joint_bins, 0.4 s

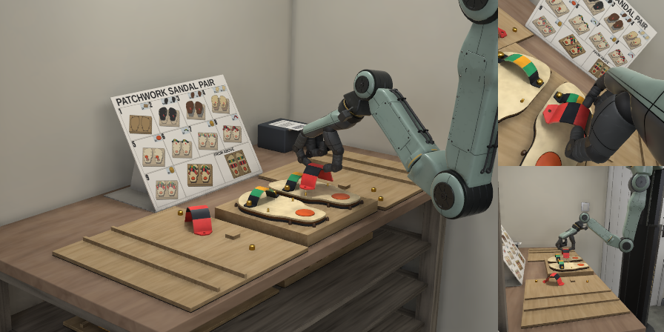R joints 57 1 126 12 -89 -16, 381 -350 98, 3 -2 -100, 80 -61 4, 22, tips 23 27 129, 23 84 130, 8 53 78, -14 51 69. Torso joints 684. Base. Camera 491 1506 673, 3 -96 -29, -100 -3 1

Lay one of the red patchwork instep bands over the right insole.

133 123 122 136 139 123 16 128 128 128 128 128 128 128 128 128 128 128 128 128 128 128 128
